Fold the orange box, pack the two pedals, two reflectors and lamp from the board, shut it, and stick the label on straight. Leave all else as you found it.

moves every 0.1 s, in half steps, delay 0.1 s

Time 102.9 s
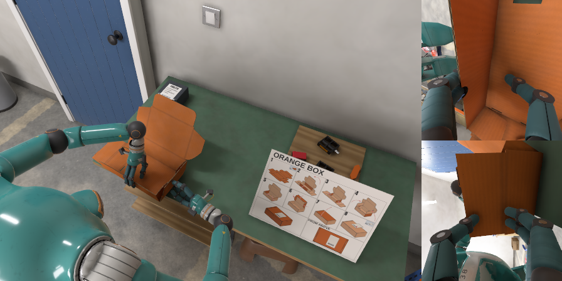C552 R469766400422496563497600503045t500469645i512530647m488532647e499750292 L426782417489591460544540580066t500541645i512457647m488457647e359727426

Lt500516500
R500500500 L500502500500500500500t500514499m500496499
Lt500516499m500499500
R500500502 Lt500515499
Rm500499500 Lt500513499
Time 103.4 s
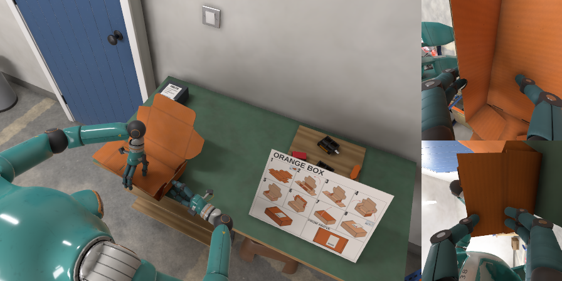C552 R469766400422496563497600503044t500469645i512530647m488531647e499750292 L426780417490591461544540580089t500552646i512446647m488445647e359727426

Rt500499501 Lm500501500
Lt500511498
L498510502t500511498
R498502500 L498514502496500503500
L498518502t500512499
Lt500512499
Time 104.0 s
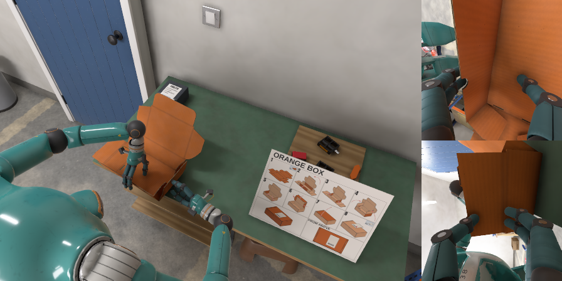C552 R469766399422496563497600503045t500469646i512530647m488530647e499750292 L426780417489591460544540580090t500553645i512446647m488446647e359727426

Rt500500499 L496518501
Lt500514499
Lt500514498
L496518501495504503500
R499500504500504500500 L491518504496518503500t500515498
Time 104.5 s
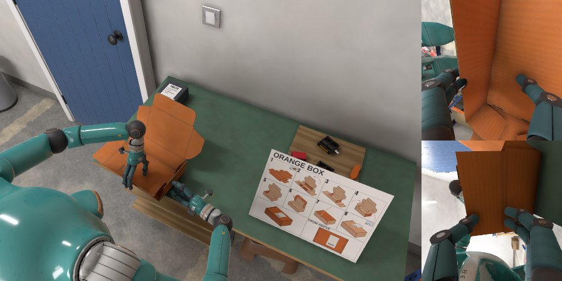C552 R469766399422496563497600502045t500469645i512530647m488530647e499750292 L426781417490592461544539581090t500553645i512446647m488446647e359727426

R497500507500506500500 L487518507498530502500e515486505
R495500507500506500500 L487518509498536502500t500516498e516478507
R495500505500506500500 L488518511496536503500e517482505
R495502505498506500500 L488518511498536502500t500517498
R495502505498506500500 L488518511498536502500t500518498
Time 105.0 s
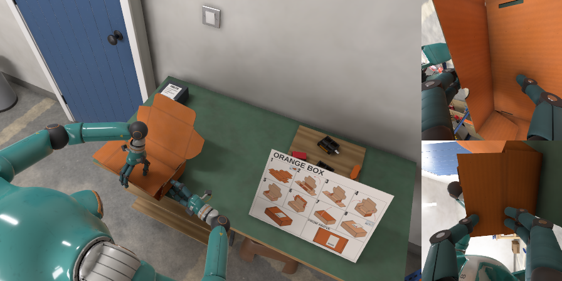C552 R468766400426496567497600503044t500469645i512530647m488530647e498751290 L423781419480592467565537566089t500553645i512446647m488446647e361722428

R495500507500506500500 L490518512498536502500e515484501
R495500507500506500500 L491518514498536502500t500518498e517478505
R497500505500506500500t500500501 L491518514498536502500t500519498i500501500
R493502507500506500500 L492518512496532503500
R482500514 L495518507496520503500t500518497
